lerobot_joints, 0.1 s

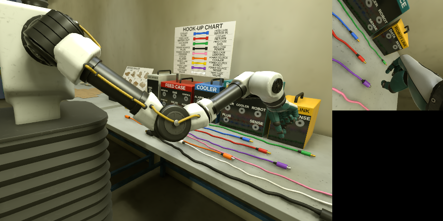R joints 45 26 71 20 -68 -26, 650 -474 129, 17 -31 -94, 97 20 11, 13, tips 15 27 125, 15 66 125, 6 44 74, -10 40 66, -21 39 60. Torso joints 319. Base. Camera -60 -702 377, 60 75 -28, 79 -62 3
{"j1.pos": 44.9, "j2.pos": 26.3, "j3.pos": 71.5, "j4.pos": 20.2, "j5.pos": -67.7, "j6.pos": -26.1, "grip.pos": 13, "thumb_x.pos": 14.9, "thumb_y.pos": 27.2, "thumb_z.pos": 124.6, "index_x.pos": 15.3, "index_y.pos": 65.8, "index_z.pos": 125.3, "middle_x.pos": 6.2, "middle_y.pos": 43.8, "middle_z.pos": 74.4, "ring_x.pos": -10.1, "ring_y.pos": 40.1, "ring_z.pos": 65.9, "little_x.pos": -21.5, "little_y.pos": 39.2, "little_z.pos": 59.6, "t1.pos": 318.7, "forward.pos": 0.0, "left.pos": 0.0, "turn_left.pos": 0.0}

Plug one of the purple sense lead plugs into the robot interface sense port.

{"j1.pos": 46.7, "j2.pos": 24.4, "j3.pos": 61.5, "j4.pos": 13.4, "j5.pos": -62.4, "j6.pos": -28.5, "grip.pos": 13, "thumb_x.pos": 14.9, "thumb_y.pos": 27.3, "thumb_z.pos": 124.6, "index_x.pos": 14.8, "index_y.pos": 65.9, "index_z.pos": 125.4, "middle_x.pos": 6.1, "middle_y.pos": 43.8, "middle_z.pos": 74.7, "ring_x.pos": -10.1, "ring_y.pos": 40.2, "ring_z.pos": 66.0, "little_x.pos": -21.2, "little_y.pos": 39.2, "little_z.pos": 59.7, "t1.pos": 318.7, "forward.pos": 0.0, "left.pos": 0.0, "turn_left.pos": 0.0}
